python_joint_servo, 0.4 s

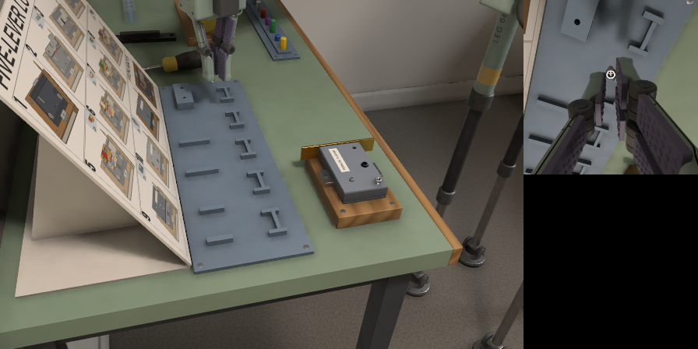R joints 56 103 -79 75 99 -103 -72, 788 -180 84, 0 -1 -100, -100 -6 0, 8. Torso joints 587. Camera 1123 472 467, -43 -65 -63, -85 53 3
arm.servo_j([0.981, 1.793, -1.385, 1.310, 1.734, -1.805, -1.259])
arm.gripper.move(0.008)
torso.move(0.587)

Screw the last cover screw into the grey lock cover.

arm.servo_j([0.986, 1.812, -1.347, 1.564, 1.819, -1.790, -1.815])
arm.gripper.move(0.000)
